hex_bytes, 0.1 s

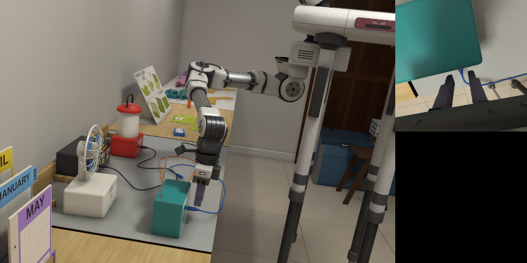R 60 512 1034, -6 100 1, 16 0 99, 27. Base. Camera 1367, 3 28 96, 99 -11 0

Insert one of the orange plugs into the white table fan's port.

7E083C7E280C8037AAC1A800800800
